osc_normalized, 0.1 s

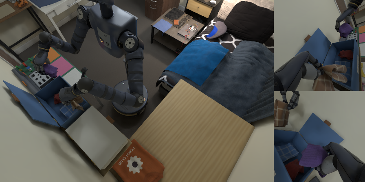R 533 -158 503, 33 17 -93, 83 42 38, 20, tips 15 28 125, 21 64 126, 4 64 125, -13 59 122, -28 60 109. L 544 156 555, 18 -16 -97, -68 69 -24, 0, tips 15 -38 125, 20 -52 126, 5 -51 126, -12 -47 121, -28 -49 110. Base. Camera 519 678 1310, -31 -31 -90, -67 75 -3

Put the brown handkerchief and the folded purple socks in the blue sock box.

[0.001, -0.019, -0.002, 0.000, 0.000, 0.006, 0.66, 0.000, 0.000, 0.000, 0.000, 0.000, 0.000, 0.000, 0.000, 0.000, 0.000, 0.000, 0.000, 0.000, 0.000, 0.000, 0.026, -0.045, 0.001, 0.015, 0.018, -0.081, 1.00, 0.000, 0.000, 0.000, 0.000, 0.000, 0.000, 0.000, 0.000, 0.000, 0.000, 0.000, 0.000, 0.000, 0.000, 0.000, 0.000, 0.000, 0.000]
